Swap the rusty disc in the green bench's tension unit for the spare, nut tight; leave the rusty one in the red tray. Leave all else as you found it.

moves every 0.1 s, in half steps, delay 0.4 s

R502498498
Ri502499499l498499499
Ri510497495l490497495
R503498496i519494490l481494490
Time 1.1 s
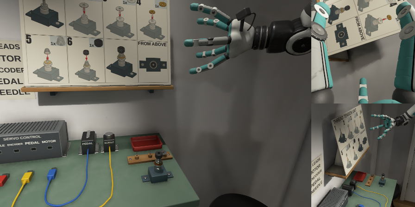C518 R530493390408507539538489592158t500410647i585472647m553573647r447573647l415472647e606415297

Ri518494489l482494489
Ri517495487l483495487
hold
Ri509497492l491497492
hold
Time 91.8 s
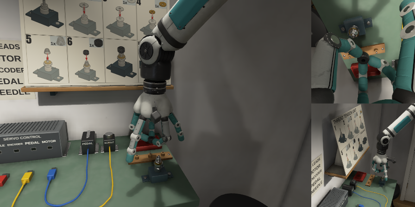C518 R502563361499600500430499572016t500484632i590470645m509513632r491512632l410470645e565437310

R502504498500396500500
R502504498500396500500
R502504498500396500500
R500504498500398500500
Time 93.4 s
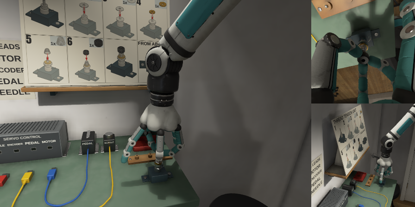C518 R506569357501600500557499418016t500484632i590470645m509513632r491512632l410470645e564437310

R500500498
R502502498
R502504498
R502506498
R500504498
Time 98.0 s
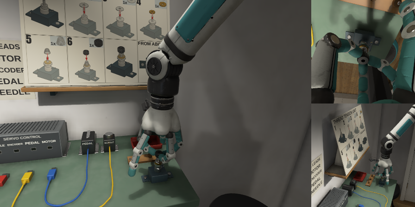C518 R506572357500600500589500455016t500484632i589471645m509513632r491513632l411471645e564438311

R500500498500484500500t500499500m501501500r500501500
R500500498500468500500r499501500
R502498498500438500500t500498500m501501500r499502500
R502498500500408500500
R502496500500394502500
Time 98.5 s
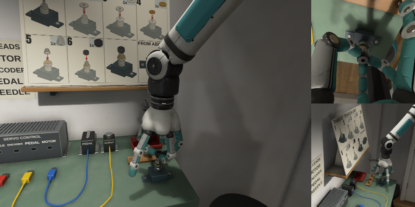C518 R506571357500600500591500458018t500482632i589471645m510514633r490514632l411471645e564438311

R502496498500392502500i510497495m501501500l490497495
R502496498500394502500i513496492l487496492
R500496498500394500500i513496492r499500500l487496492
R500496498500392500500i512496492l488496492
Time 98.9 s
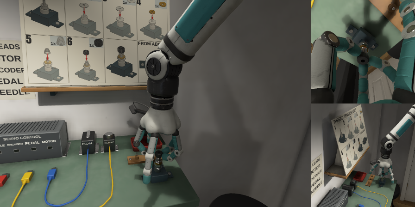C518 R506572357501600500600499509022t500481632i589471645m511515632r489515632l411471645e563438311

R502498498500392500500i508497494l491497494
R502498498500392502500t500500501i508497494l492497494
R502496498500394502500i505498495l495498496
R502496498500394500500i504499497
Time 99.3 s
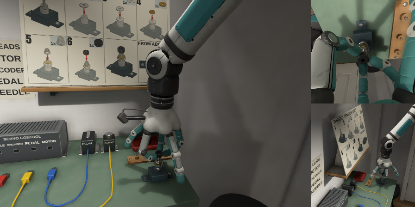C518 R506571357500600500563500577023t500480632i602467637m512516632r489516633l398467637e564438311

R502498498500392500500i502499498
R500500498500392500500
R500498498500392500500
R500498498500392500500i502500498
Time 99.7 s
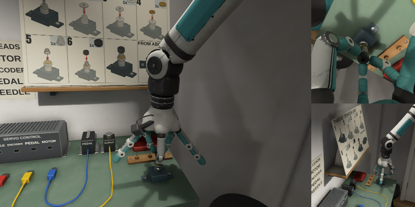C518 R506571357500600500489500599023t500480633i611464630m512516633r488516633l388464630e564438310

R502498498500394502500i503499497
R502498498500394502500
R502498498500392500500
R502498498500392500500
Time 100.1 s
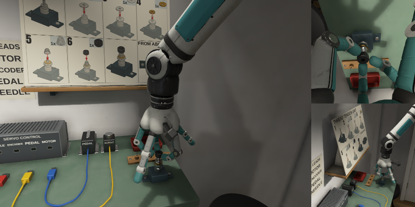C518 R506571357500600500427500568023t500480633i611464631m512516633r488516633l388463629e564438310

R502498498500392500500
R502498498500394500500
R500498498500394500500
R500498498500392502500
